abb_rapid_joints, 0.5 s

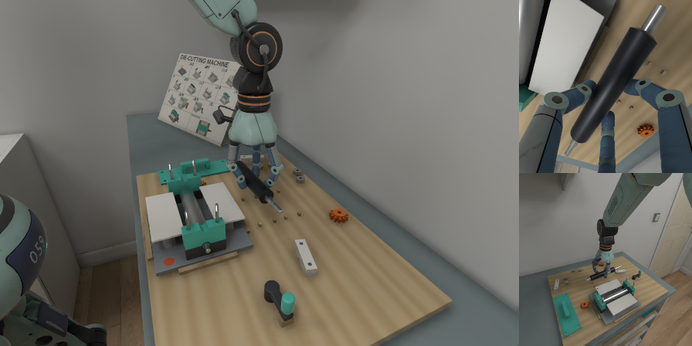R joints 6 33 100 1 41 -7, 505 -55 948, 0 0 -100, 100 -1 0, 39, tips 0 -21 152, 25 18 148, -25 18 145. Torso joints 313. Base. Camera 308 -504 1237, 37 79 -49, 91 -41 3
MoveAbsJ [6.3,33.0,100.4,1.0,41.5,-6.7], vmax, fine, tool0;
g_MoveTo 39.1;
Set_thumb [0.0,-21.0,151.7];
Set_index [25.3,17.7,148.3];
Set_middle [-24.6,18.5,145.4];
Set_torso [312.6];
Set_base [0.0,0.0,0.0];

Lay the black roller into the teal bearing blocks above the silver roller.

MoveAbsJ [7.8,19.0,120.6,1.3,35.9,-8.6], vmax, fine, tool0;
g_MoveTo 23.9;
Set_thumb [0.0,-6.9,146.6];
Set_index [22.2,3.1,144.1];
Set_middle [-22.8,4.7,144.6];
Set_base [0.2,0.0,0.0];
